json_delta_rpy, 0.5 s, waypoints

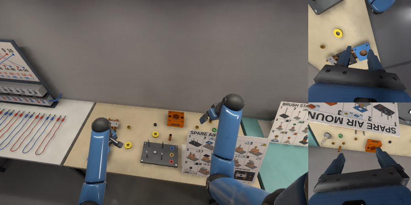R 525 -361 1130, 33 0 -95, -11 99 -4, 94. L 482 196 1009, 3 7 -100, -69 73 3, 50. Base. Camera 109 -9 1765, 67 -7 -74, -11 -99 0

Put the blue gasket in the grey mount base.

{"right": {"position": {"x": -0.3, "y": 0.3, "z": 0.3}}, "left": {"position": {"x": -0.1, "y": 0.2, "z": 0.1}}, "base": {"forward": 76.7, "left": -19.5, "turn_left": 1.8}}
